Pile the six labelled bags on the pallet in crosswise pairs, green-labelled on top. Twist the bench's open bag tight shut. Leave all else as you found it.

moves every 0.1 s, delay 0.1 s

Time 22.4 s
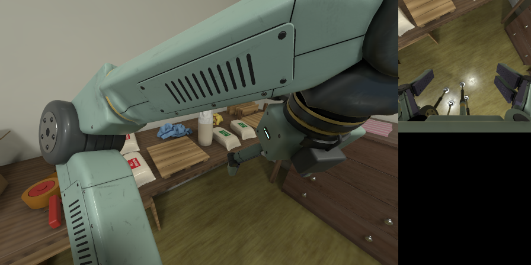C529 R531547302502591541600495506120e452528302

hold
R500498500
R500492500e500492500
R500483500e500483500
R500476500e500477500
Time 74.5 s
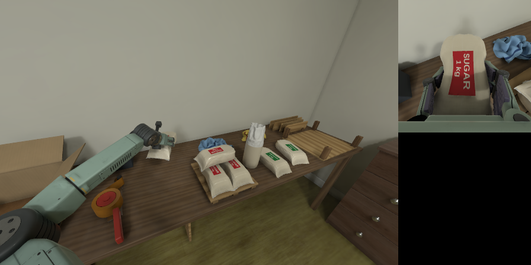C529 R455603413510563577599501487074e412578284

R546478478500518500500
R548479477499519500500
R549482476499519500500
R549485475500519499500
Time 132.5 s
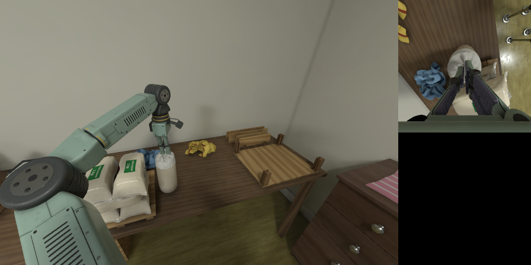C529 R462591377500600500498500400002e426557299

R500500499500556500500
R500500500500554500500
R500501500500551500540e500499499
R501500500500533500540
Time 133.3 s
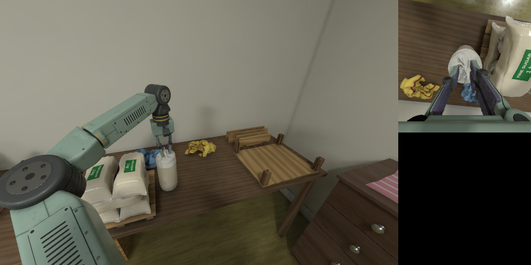C529 R462591377500600500409500458028e426555298

hold
hold
hold
hold
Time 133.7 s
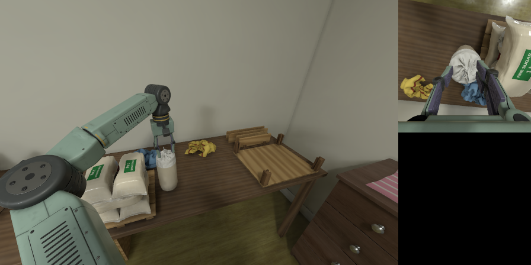C529 R462591377500600500409500458050e426555298

hold
hold
hold
hold
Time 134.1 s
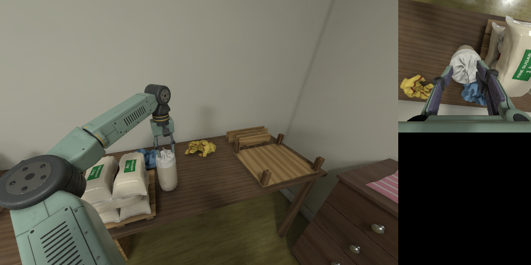C529 R462591377500600500409500458050e426555298

hold
hold
hold
hold
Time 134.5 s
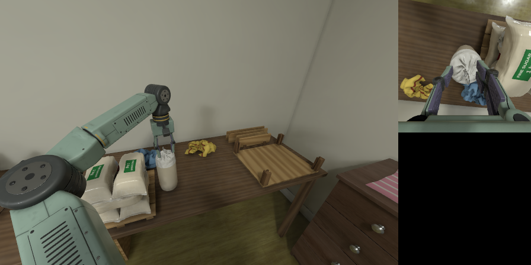C529 R462591377500600500409500458050e426555298

hold
hold
R500500500500478500500e501492497
R499500500500456500500
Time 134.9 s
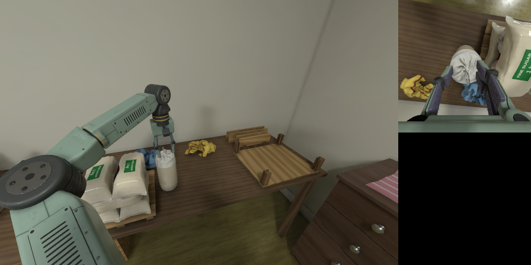C529 R462591377500600500409500458050e426555298

R499499500500449500500
R499499501500448500500
R500500500500448500500
R500499500501449500500
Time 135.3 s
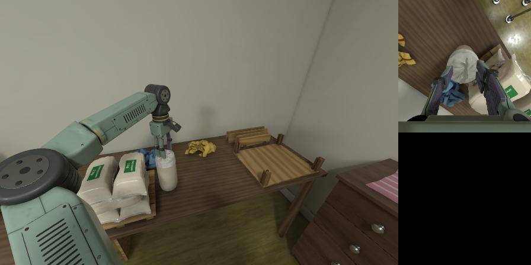C529 R462591377500600500467500405050e427550296

R500499500500447500500
R500499501500448500500
R500500501500448500500e501499501
R499499500500448500500
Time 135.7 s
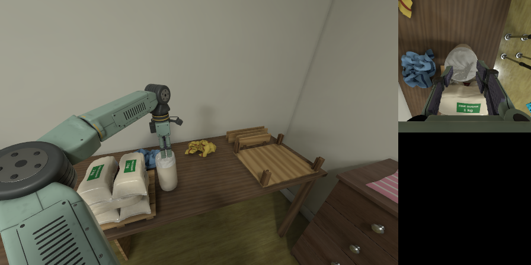C529 R461591377499600500544500410050e428546295

R499500500500448500500e499501500
R499499500501448500500e498502499
R500500500500449500500
R500500500500448500500e500501501
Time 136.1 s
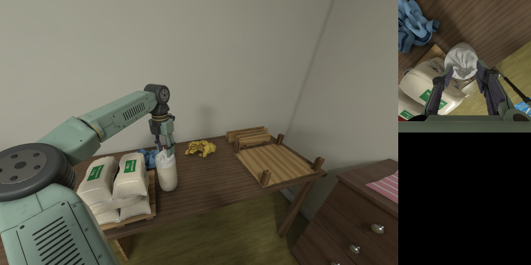C529 R461591377500600500595500468050e428546295

R500499500500448500500
R499500500500448500500e500499499
R499499501500448500500e499503501
R500500501500448500500
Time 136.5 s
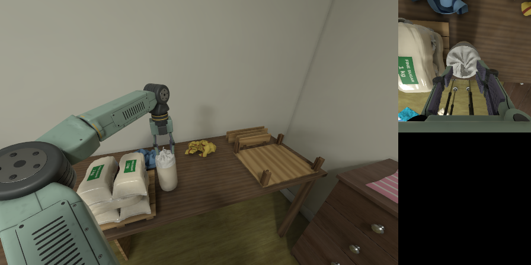C529 R461591377500600500590500543050e428545295

R500500501500448500500e500500500
R500499500500448500500e499503500
R499500500500448500500
R499499500500447500500e500500500
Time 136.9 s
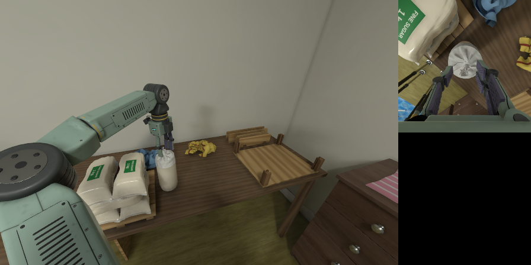C529 R461591378500600500534500594050e428546295

R500499500500448500500e499502501
R500500500500449500500
R499499500500448500500
R499499500500452500460
